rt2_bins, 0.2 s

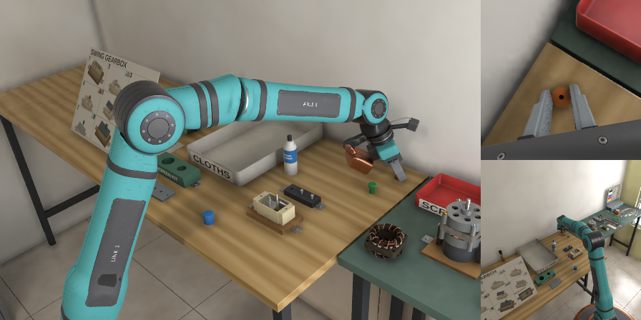R 885 -319 17, 30 -31 -90, -72 -69 0, 25. Camera -139 -850 762, 57 64 -52, 71 -70 -9

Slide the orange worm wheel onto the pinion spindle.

0 126 128 146 128 128 128 211
